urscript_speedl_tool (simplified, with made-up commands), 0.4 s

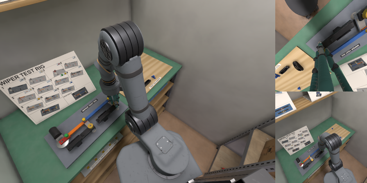R -137 643 408, 0 100 0, -61 0 -79, 25. Camera 732, 0 79 61, 100 0 0

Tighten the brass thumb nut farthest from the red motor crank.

speedl(in_tool([0.000, 0.001, 0.000, 0.00, 0.00, 0.01]), a=5)
rq_move(184)
